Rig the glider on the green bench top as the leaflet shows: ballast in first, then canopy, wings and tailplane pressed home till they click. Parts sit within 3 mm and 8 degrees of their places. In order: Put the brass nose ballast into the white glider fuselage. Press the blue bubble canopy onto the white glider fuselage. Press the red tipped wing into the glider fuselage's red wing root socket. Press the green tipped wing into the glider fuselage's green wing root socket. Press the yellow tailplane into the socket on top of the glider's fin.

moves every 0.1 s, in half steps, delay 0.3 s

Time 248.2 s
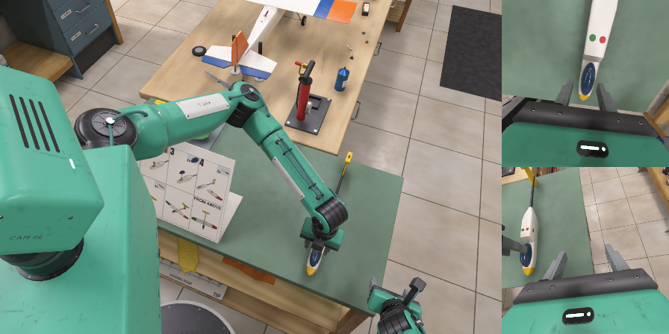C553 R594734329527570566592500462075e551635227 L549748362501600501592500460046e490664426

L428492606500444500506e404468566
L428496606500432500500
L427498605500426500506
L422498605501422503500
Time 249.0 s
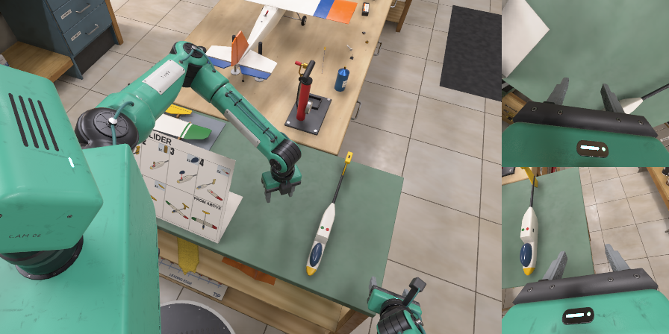C553 R593734329527570566592500462075e551635226 L521742405500600500593500536071e452652452

L400500583500434500506
L394502574500448500500
R494502498 L390502567502462501506
R478504505 L386504562502480501500
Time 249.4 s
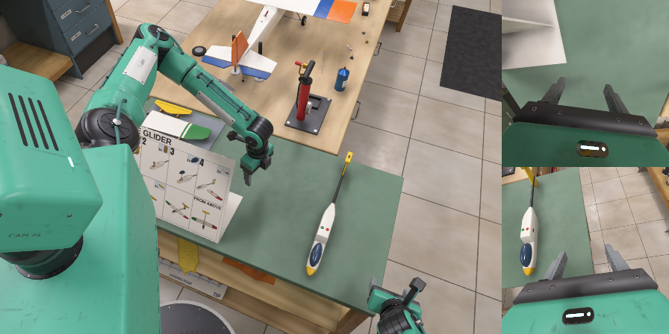C553 R593734329527570566592500462075e551635226 L502742425500600499560500580083e430642457

R456506512 L384508558500494500505
R428508522 L383510555
R406506534 L380510556e448456485
R392508542501502498500 L383510555
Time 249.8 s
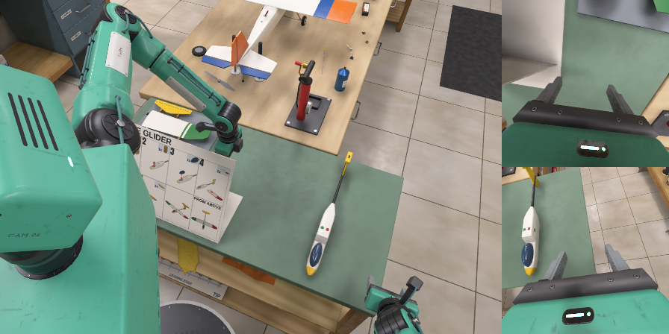C553 R591735330527570566592500461075e551636226 L479743440500600500540500592094e410629457

R387510546 L381512554
R389514549 L381514551
R396518554 L382514549
R411532559e481568562 L381516551
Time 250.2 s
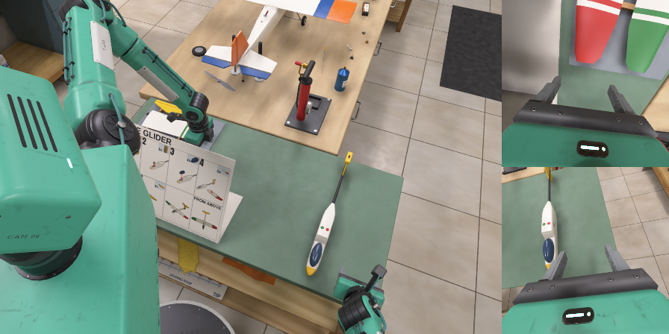C553 R571736338528570565592500461075e548649221 L454745452500600499540500592093e397616454

R438542562 L383516551e486488493
R473554564500502500500 L394518545
R499560559 L411522538
R514552545 L444526521
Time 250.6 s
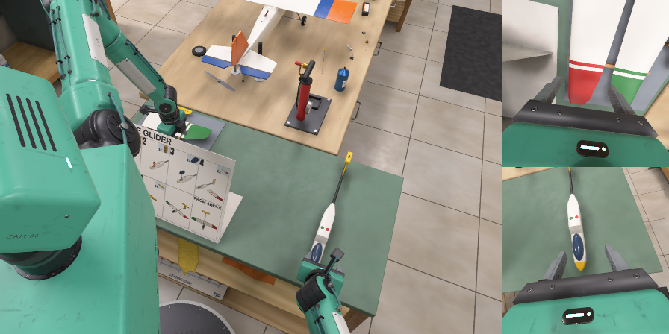C553 R551741350528570565592500461075e544663227 L429748463500600499540501591093e392608450

R513536528 L477526506
R507518512 L494518498
hold
hold
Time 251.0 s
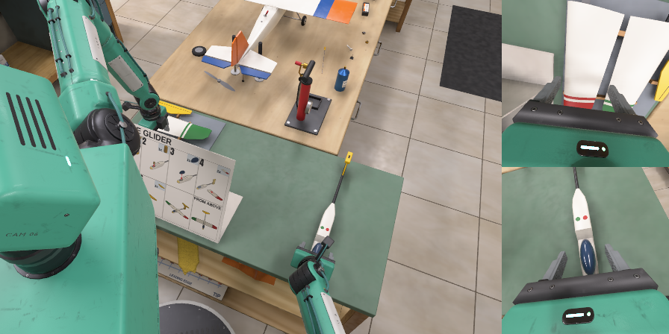C553 R552752362529570565592500460075e540673241 L414753471500600499540501592093e390608450

hold
L499500494
hold
hold
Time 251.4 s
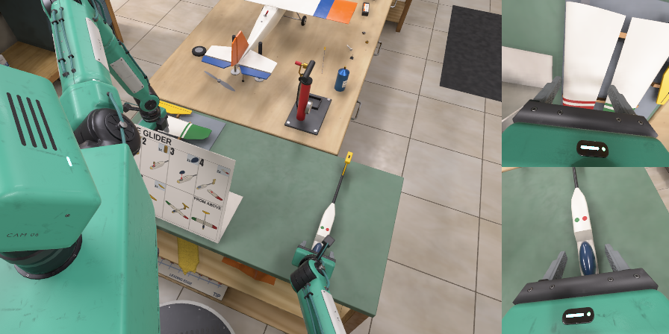C553 R552754363529570565592500460075e539674243 L414755471500600499540501591093e391610450

hold
hold
hold
R499500497 L500500493
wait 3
R502504504500498500494 L500504493503498499500
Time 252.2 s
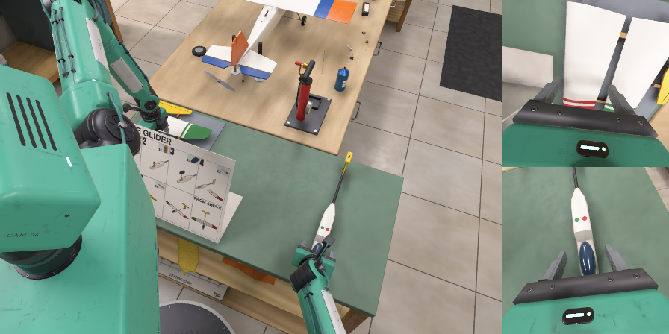C553 R552754363529570565592500460075e539674243 L414754471500600499540501591093e391610450

R505508510503496499487 L499508490
R507514514 L499514490
R503518514500500500492 L499518494
R503518517 L498522496
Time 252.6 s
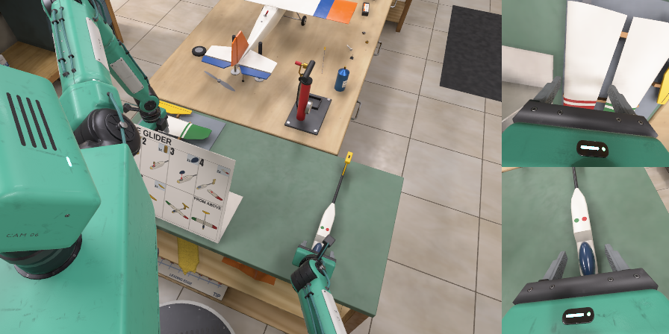C553 R553754364528570565592500461069e539673244 L414755470500600500540500592093e391610451

R505518515 L498520496
R501514510 L501514496
R501508503 L501506496
R499504497 L500502493
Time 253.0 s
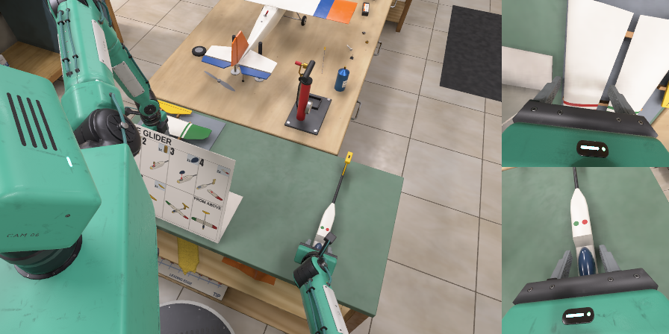C553 R555757368528570566592500461054e538675248 L414758470500600500540500592093e394612452

R497502498500500500503
hold
R497502498500500500468 L499502494500500500478
hold
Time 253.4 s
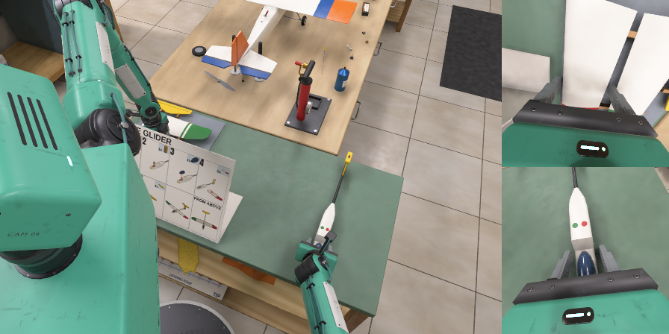C553 R556759369528570566592500461054e537676250 L414760470500600500540500592093e395614452

L501500496
R498500496
hold
hold
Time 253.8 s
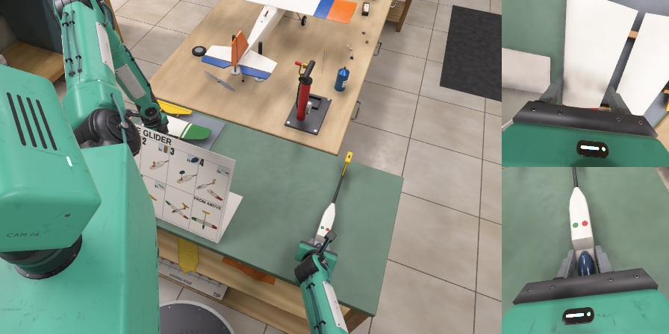C553 R555759370528570566592500461038e537676251 L414760469500600500540500592082e395614453

L499500494
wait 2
L501476496
L505452492
L529434478
L559428464
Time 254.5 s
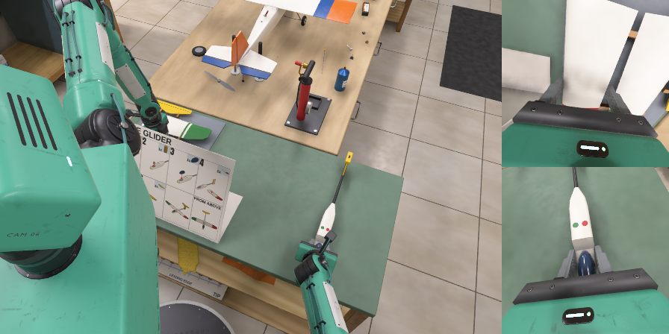C553 R556759370528570566592500461037e537676251 L414760470500600500540500592082e395614453

L587434454e483480489
L604446446
L619460442
L621472438
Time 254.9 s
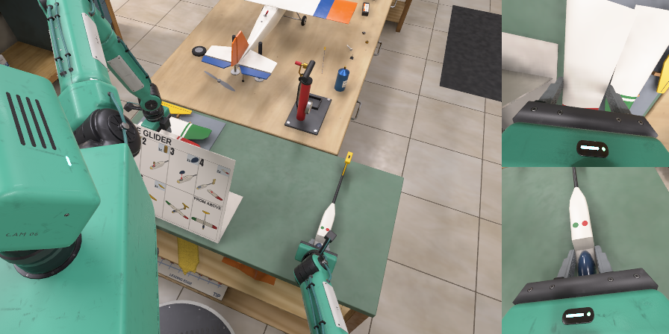C553 R555759370528570566592500461037e537676251 L420748466500600500540500592082e390604449

L621482436
L621486436500500500500
L623488437
L620492437
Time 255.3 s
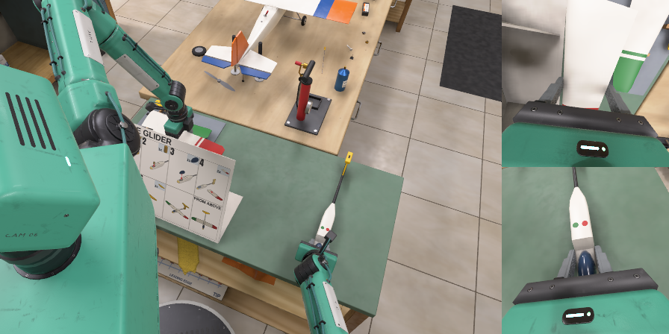C553 R556759370528570566592500461037e537676251 L444738455500600501540500592082e390605449

L621494436
L621496436
L622496434
L621496436
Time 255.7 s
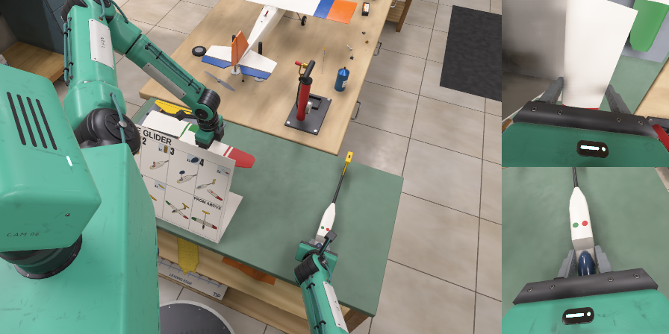C553 R556759370528570566592500461037e537676251 L470735442500600500539500592082e400617455

L622496434e612580501
L620496433
L619494432
L617496431
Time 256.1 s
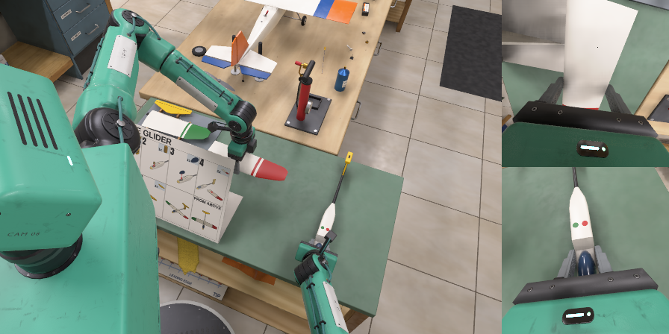C553 R556759370528570566592500461037e537676251 L496734429500600500539500592082e418634458

L617498431
L615498429
L615498427e621538450
L615496427
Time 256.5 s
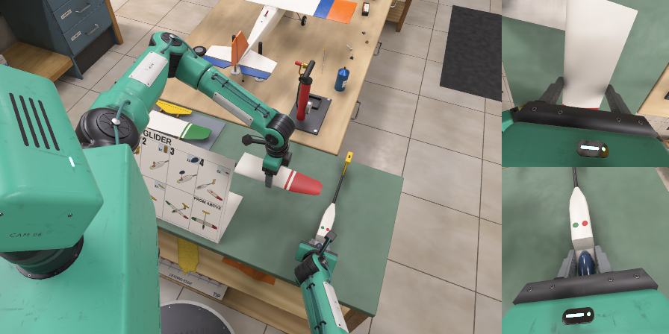C553 R556759370528570566592500461037e537676251 L522733415500600500539500592082e442648455

L616496425
L614498424
L612500423
L612502423
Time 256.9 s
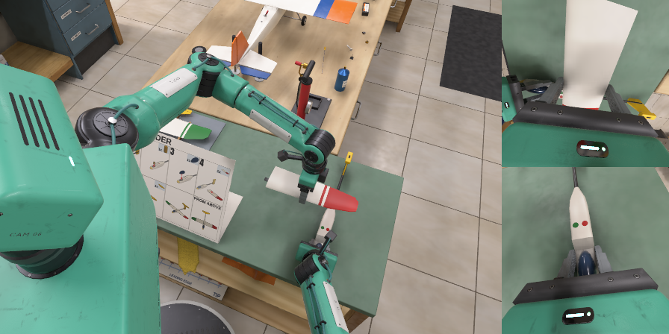C553 R556759370528570566592500461037e537675251 L547732401499600500539500592082e467657445

L613506426e605508397
L613512426e600504386
L612524427e594506370
L604536432
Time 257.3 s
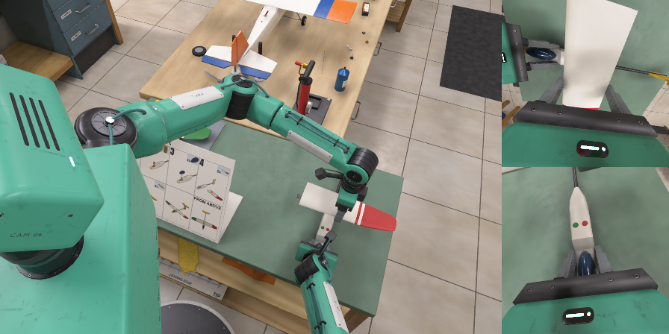C553 R556759370528570566592500461037e537676251 L572732385499600500539500592082e490662428

L580556447
L549574465
L516590487
L490592501
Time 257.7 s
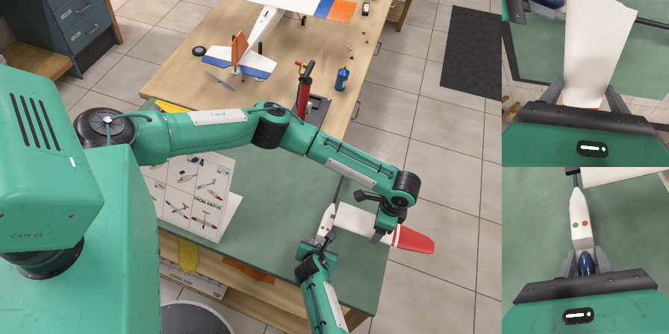C553 R556759370528570566592500461037e537676251 L596737369499600500539501592082e510662402

L475568510
L470534514
L479510510
hold
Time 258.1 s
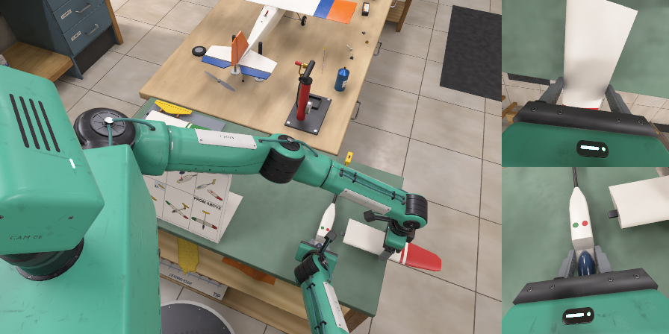C553 R556759370528570566592500461037e537676251 L602754365499600500539500592082e515669383

hold
hold
hold
hold
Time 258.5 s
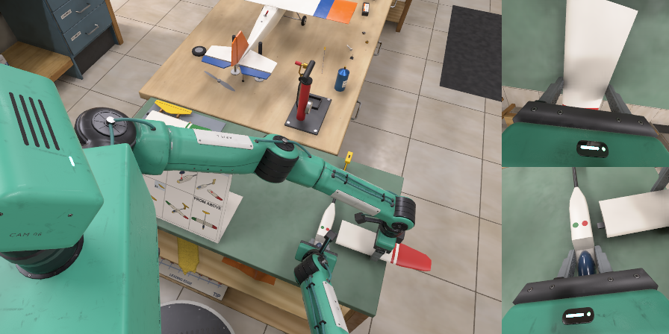C553 R555759370528570566592500461037e537676251 L599759367500600500539500592082e512671386

hold
hold
L494498498
L493498500
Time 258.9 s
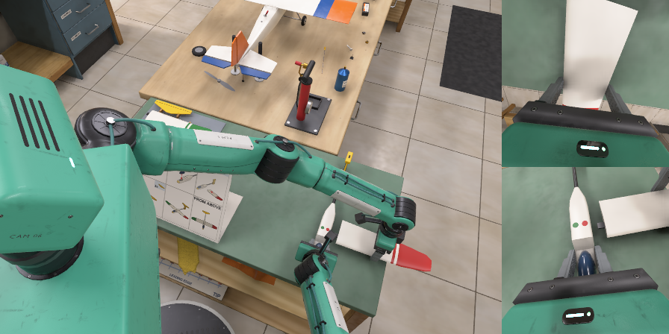C553 R556759370528570566592500461037e537676251 L599759367500600500539500592082e512671386

hold
hold
hold
hold
L491496499
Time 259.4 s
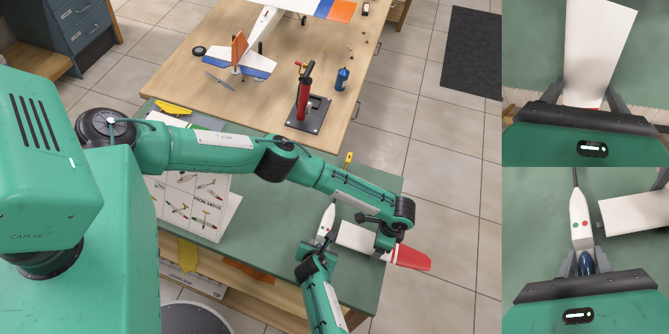C553 R556759370528570566592500461037e537676251 L599759367500600500539500592082e512672387

hold
L490496501
L490496501
L490498501
L490498501
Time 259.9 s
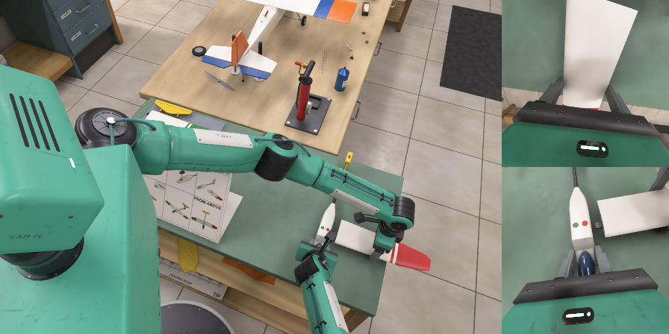C553 R556759370528570566592500461037e537676251 L598759367500600500539500592082e512672388

L487498501
L484498502
L486500503
L486500503
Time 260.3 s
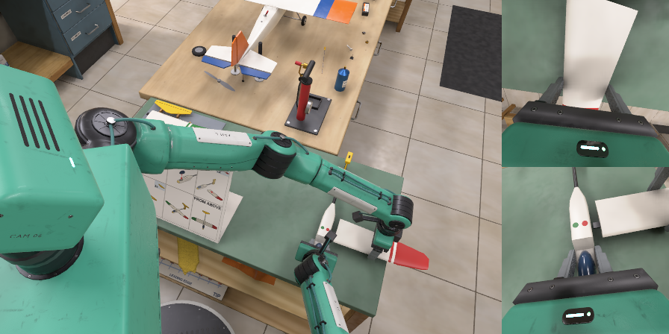C553 R556759370528570566592500461037e537676251 L597758368500600500539500592082e511672390

L487500501
L487500501500502500500
L487500501e503496499
L488498504
